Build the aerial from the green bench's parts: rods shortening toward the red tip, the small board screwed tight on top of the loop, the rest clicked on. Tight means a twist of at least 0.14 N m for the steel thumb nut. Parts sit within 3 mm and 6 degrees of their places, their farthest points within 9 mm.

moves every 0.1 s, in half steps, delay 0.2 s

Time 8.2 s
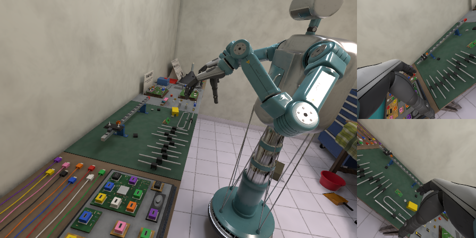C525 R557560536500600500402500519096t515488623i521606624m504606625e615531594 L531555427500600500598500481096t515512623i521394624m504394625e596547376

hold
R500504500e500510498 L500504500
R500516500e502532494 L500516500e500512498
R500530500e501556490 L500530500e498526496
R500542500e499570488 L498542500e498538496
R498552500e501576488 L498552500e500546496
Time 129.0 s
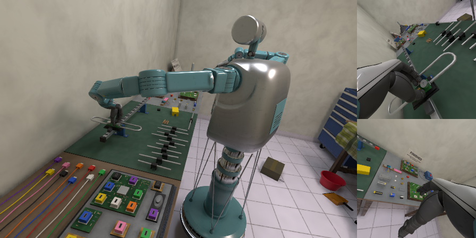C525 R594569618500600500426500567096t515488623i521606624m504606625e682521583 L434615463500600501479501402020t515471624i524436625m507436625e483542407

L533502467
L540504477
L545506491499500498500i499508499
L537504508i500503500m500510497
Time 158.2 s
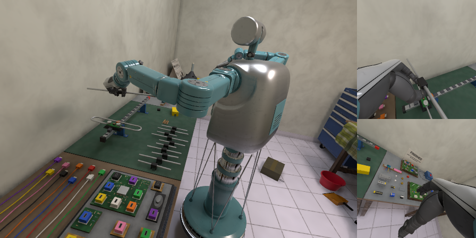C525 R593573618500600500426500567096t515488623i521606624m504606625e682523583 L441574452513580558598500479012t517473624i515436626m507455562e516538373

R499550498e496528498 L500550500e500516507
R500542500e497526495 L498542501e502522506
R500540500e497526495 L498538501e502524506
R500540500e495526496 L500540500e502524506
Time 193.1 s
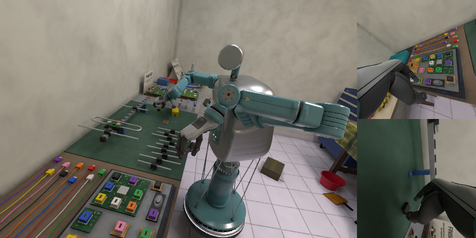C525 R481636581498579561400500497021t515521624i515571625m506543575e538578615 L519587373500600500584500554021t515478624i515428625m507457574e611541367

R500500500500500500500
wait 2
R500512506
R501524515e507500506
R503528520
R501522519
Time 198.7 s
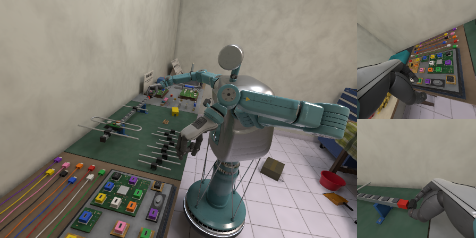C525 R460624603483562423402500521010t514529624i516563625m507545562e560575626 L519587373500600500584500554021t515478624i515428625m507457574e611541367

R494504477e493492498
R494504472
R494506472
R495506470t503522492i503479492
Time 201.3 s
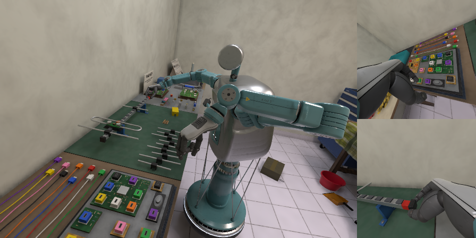C525 R459625600483562423403501522011t514528624i516565626m507544566e559574626 L519587373500600500584500554021t515478624i515428625m507457574e611541367

R499500498500502500500t500507499i501492498
R499500496500504500500
R500500496t500502500i500498500
Rt500499500i500501500
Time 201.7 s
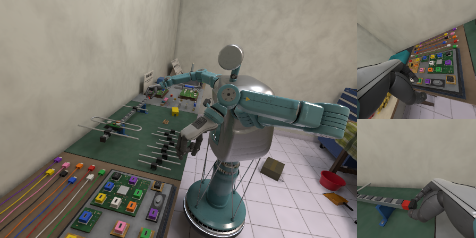C525 R459625600482562423403501524010t514528624i515564625m507543567e560574626 L519587373500600500584500554021t515478624i515428625m507457574e611541367

Rt501498500i500502500
Rt500498500i500502500
Rt500497500i500503500
Rt500496500i500504500
Rt501497500m500500502
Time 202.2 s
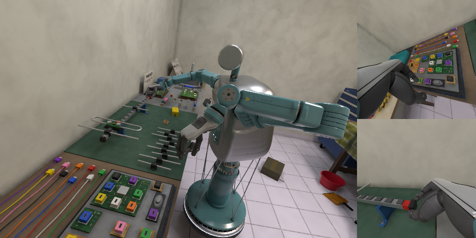C525 R459625599482562424403501524013t514527624i515567626m507543567e560574626 L519587373500600500584500554021t515478624i515428625m507457574e611541367

Rm500500505
Rm500500506
R501500502
R503500514
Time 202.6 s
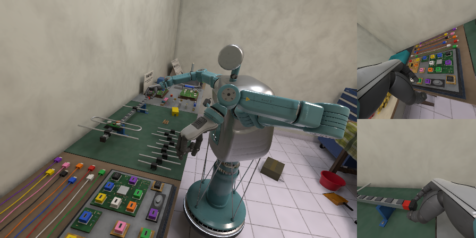C525 R459625599482562424403501524019t514523624i515571626m507543570e560574626 L519587373500600500584500554021t515478624i515428625m507457574e611541367

R507500525498500501500m499500501
R511502524492500501500
R511502513486500503500m500500501
R511502507484500504500
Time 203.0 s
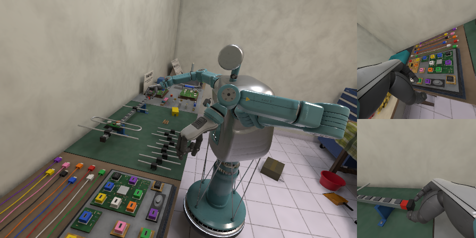C525 R460625602482561423403501524019t515523624i515571626m506543574e561574626 L519587373500600500584500554021t515478624i515428625m507457574e611541367

R512502504484498504500
R513502501484498502500
R515502499482498503500
R514502497481500505500
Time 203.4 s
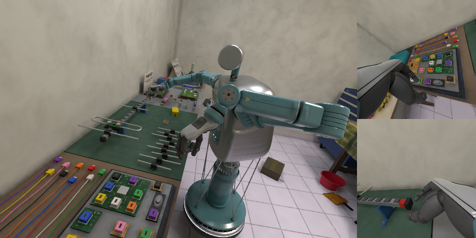C525 R462625604481553417403502523019t515523624i515571626m506543574e562577626 L519587373500600500584500554021t515478624i515428625m507457574e611541367

R513504495481500505500
R510502486482500504500
R505500479488500502500
R500500470e507518497
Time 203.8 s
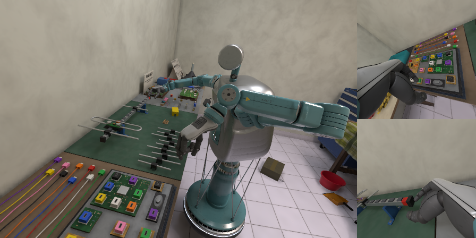C525 R466625602480540410403502522019t515523624i515571626m506543574e566586626 L519586373500600500584500554021t515478624i515428625m507457574e611541367

R494500468e505514496
R495500470e499514496
R497498474i501499500e494514496
R500496472e499510496
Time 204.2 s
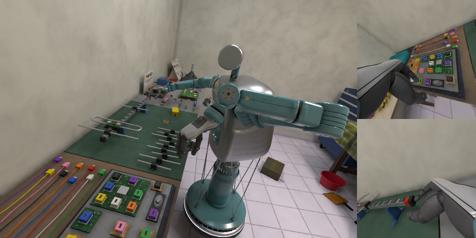C525 R465625601477537410403502525019t515523624i514571625m507543574e567588626 L519586373500600500584500554021t515478624i515428625m507457574e611541367

R502496471e499508498
R504498471i502501501e501510497
Ri502500501e499514496
R500500470
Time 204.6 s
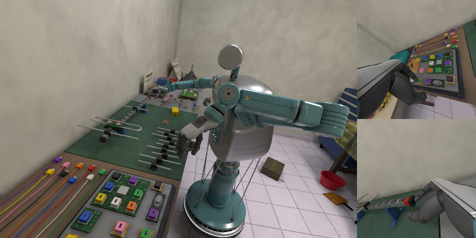C525 R466624601477537410403502526019t515523624i514571625m507543574e568589625 L519586373500600500584500554021t515478624i515428625m507457574e611541367

R499502479i502499501
R501502491e495524491
R505502502i502499501e497526491
R507500512e497520492
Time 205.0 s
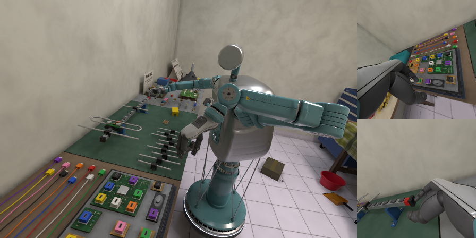C525 R466625601477537410403502525019t515523624i514571625m507543574e568590625 L519586373500600500584500554021t515478624i515428625m507457574e611541367

R499498515506496500500e492510495
R488498509518496498500e487498499
R479496501528496496500i499500499e481486501
R473496497535496496500
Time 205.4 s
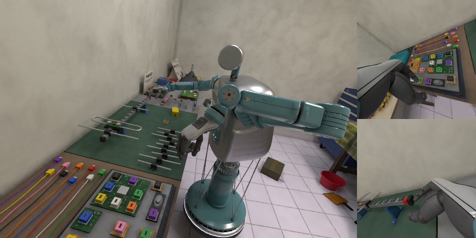C525 R466625604480539410403502522019t515523624i516570626m506543574e566593623 L519586373500600500584500554021t515478624i515428625m507457574e611541367

R475494495533498496500i499501500
R479498484525498497500
R487498477515498499500
R493500475
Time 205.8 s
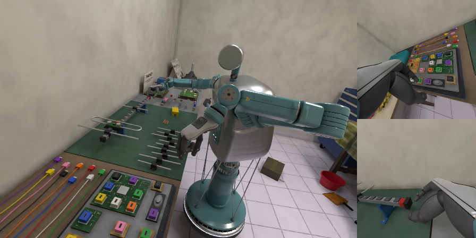C525 R462625604483557419402500521019t515523624i515570625m506543574e563590624 L519586373500600500584500554021t515478624i515428625m507457574e611541367

R497498480
R498500490
hold
hold
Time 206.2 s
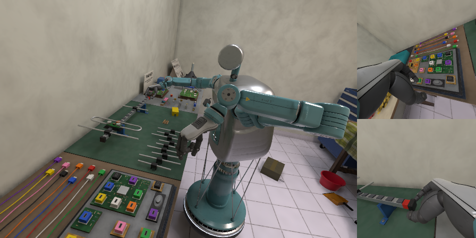C525 R460625599484562423402499520019t515523624i515571626m506543574e562589624 L519587373500600500584500554021t515478624i515428625m507457574e611541367

Rt501505500i500494500
hold
Rt500505500i500493500
Rt500504500i500498499
Rt500504500
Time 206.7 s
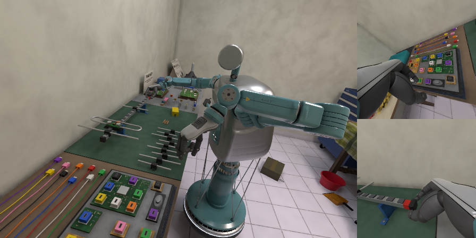C525 R460625599484562423402499520013t515527624i515567626m506543574e562589624 L519587373500600500584500554021t515478624i515428625m507457574e611541367

Rt500499500i500497499
Rt501509498i502486497m500500499
Rt502519493i504476492m500500497
Rt503527489i505470488
Rm500500497
Rm500500497
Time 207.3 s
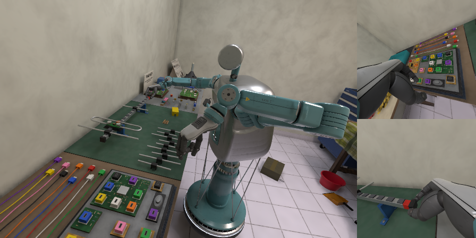C525 R460625599484562423402499520008t516531624i516565625m507543572e562589624 L519587373500600500584500554021t515478624i515428625m507457574e611541367

Rm500500497
Rm500500497
hold
Rm500500497
Rt502522492i504473490m500500497
Rt501516495i503479493m500500497
Rt501512497i502483495m500501497
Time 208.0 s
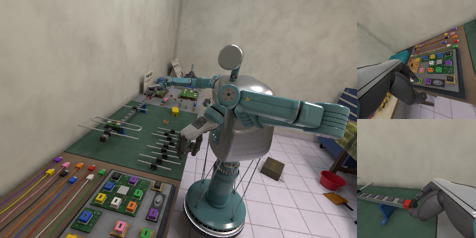C525 R460625599484562423402499520008t515531624i515565625m507544566e562589624 L519587373500600500584500554021t515478624i515428625m507457574e611541367

R501500504t501509497i502486496
R502500506t501507498i502489497m500501499
Rt501506499i502490498
Rt500505499i501491498
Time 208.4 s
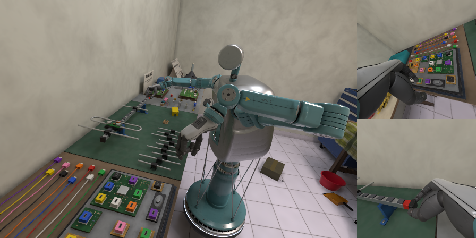C525 R460625599484562423402499520010t515530624i515565626m507545563e562589624 L519587373500600500584500554021t515478624i515428625m507457574e611541367

Rt500504499i501492498m500500501
hold
Rt500503499i501493498m500500502
Rm500500502
Rm500499502
Rm500499502
hold
Rt500501500i500497500
Rt500500501i500499500m500501499
Rt500499500i500501500
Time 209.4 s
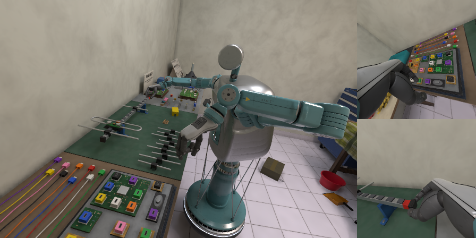C525 R460625599484562423402499520011t516529624i515566626m507544566e562589624 L519587373500600500584500554021t515478624i515428625m507457574e611541367

Rt500498500i500501500
Rt500497499i500502499
Rt500497500i500502500
Rt500496500i500504500m500499503
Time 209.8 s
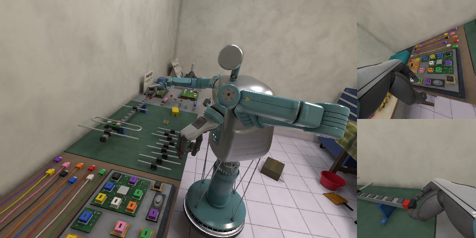C525 R460625600484562423402499520014t515527624i515568626m507545565e562589624 L519587373500600500584500554021t515478624i515428625m507457574e611541367

Ri500503500m500499505
Ri500501499m499500506
Rm499500505
hold
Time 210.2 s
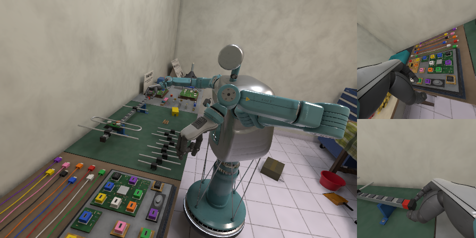C525 R460625600484562423402499520019t515524624i515571626m507544570e562589624 L519587373500600500584500554021t515478624i515428625m507457574e611541367

Rm500500502
Rm500500502
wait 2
Rt500498500i500501501m500500501
Rt500491501i501510502m500501511
Rt500479502i504522502m499511532
Rt500471499i504525499m498540546
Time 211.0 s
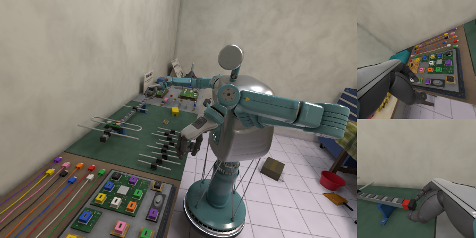C525 R460625600484562423402499520021t515522624i515573626m506543575e562589624 L519587373500600500584500554021t515478624i515428625m507457574e611541367

Rt500474497i506523496m501561536
Ri505514497m502544518
Rm502527502
hold
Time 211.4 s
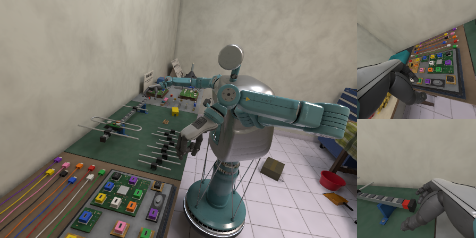C525 R460625600484562423402499520090t515492624i521602625m505591626e562589624 L519587373500600500584500554021t515478624i515428625m507457574e611541367

hold
hold
R502484493501498502500t500510501i500494501m500494500
R505468479503494503500t500516501i500489501m500488500
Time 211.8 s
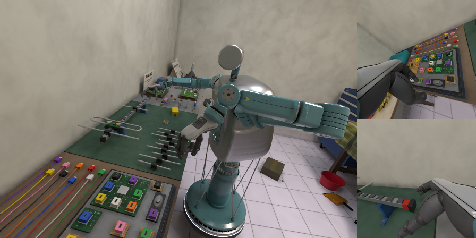C525 R460625600484562423402499520096t515488623i523606624m507606625e562589624 L519587373500600500584500554021t515478624i515428625m507457574e611541367

R513462450508486505500t500515501i500488501m500488500
R520466422514478508500t500513500i501488500m500488500
R525470401516474509500t500513500i501488500m500488500
R526472392517470511500t500514500i500489500m500488500
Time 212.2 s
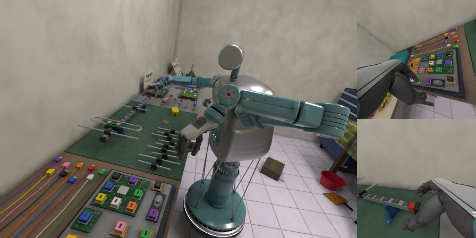C525 R462619593488565425401496513075t515504624i523594626m506594625e564585625 L519586373500600500584500554021t515478624i515428625m507457574e611541367

R528478387518468513500t500513500i500488500m500488500
R528486385518468513500t500510500i500488500m500488500
R528492385517468511500t500508500i500488500m500488500e472514489
R528496385517468511500t500502499i500498499m500498499
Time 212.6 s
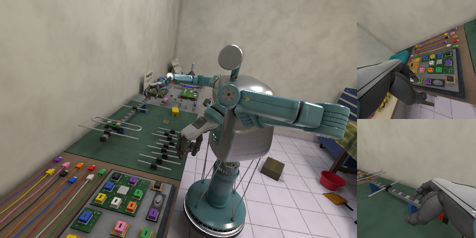C525 R467614573496572431401489494048t515518624i524580626m506581625e563585625 L519587373500600500584500554021t515478624i515428625m507457574e611541367

R530498384518468513500t501515496i499492498m500493497
R529498383518468513500t500502500i500497500m500496500
R530498384517468511500t501507499i499495500m500495500
R530498384517468511500t499494502i500501501m500501502
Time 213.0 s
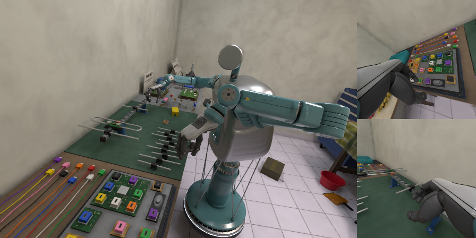C525 R474614547505582442407482467024t516530623i524568624m506569624e553591620 L519587373500600500584500554021t515478624i515428625m507457574e611541367

R530498384518468513500t500502500i500498500m500498500
R529498383518468513500t500495501i501501500m500500501
R531498384519470512500
R531498384519470510500m500501500
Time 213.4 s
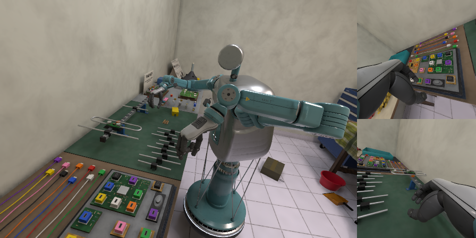C525 R480614523510589455419481444022t515529624i523567625m506567625e539597609 L519587373500600500584500554021t515478624i515428625m507457574e611541367

R531498384517468511500
R530500384518468513500e427496408
R530500384518468513500e431488402
R531502384518468513500
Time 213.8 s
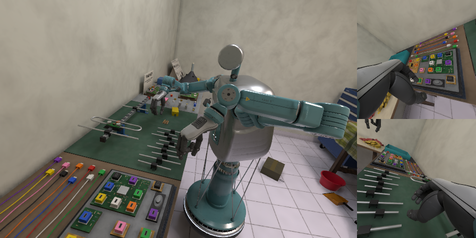C525 R486614502511594468433483427027t515526624i524568625m506568625e527599596 L519587373500600500584500554021t515478624i515428625m507457574e611541367

R531510384517470511500
R530520386517470511500
R530532391517470511500
R529544395515472512500
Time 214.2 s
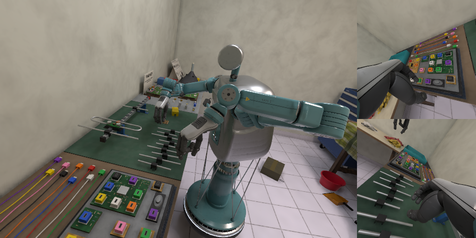C525 R493615476508599485455490411027t515526624i524568625m506568625e512596568 L519586373500600500584500554021t515478624i515428625m507457574e611541367

R528554404515474512500
R524554416512476510500
R515550443507484506500
R509542471503492503500
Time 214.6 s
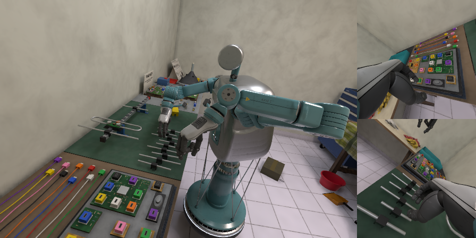C525 R498624458503600496473497404027t515526624i524568625m506568625e510596552 L519587373500600500584500554021t515478624i515428625m507457574e611541367

R503526490
hold
hold
hold
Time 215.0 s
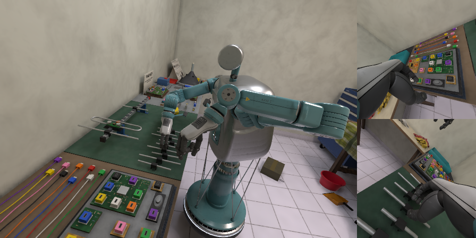C525 R500632450500600501480501402027t515526624i524568625m506568625e512598543 L519587373500600500584500554021t515478624i515428625m507457574e611541367

hold
R499512503
R499524503497502499500
R499530503
R499526503
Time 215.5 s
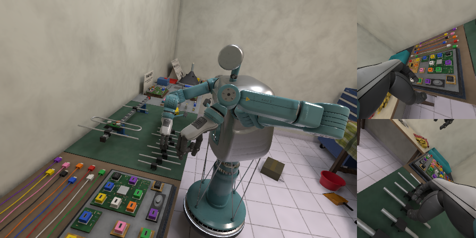C525 R500634450500600500480500402027t515526624i524568625m506568625e513599544 L519587373500600500584500554021t515478624i515428625m507457574e611541367

hold
R500506500
hold
Rt500505500i500496500m500495500
